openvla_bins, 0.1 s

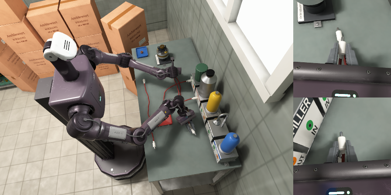R 286 204 1187, 45 85 26, -85 50 -17, 16. L 214 -219 1465, 18 -24 95, 98 3 -18, 16. Base. Camera 1198, -13 -53 -84

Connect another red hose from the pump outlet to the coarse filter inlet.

115 121 119 127 123 121 0 116 125 115 130 133 137 2 128 128 128
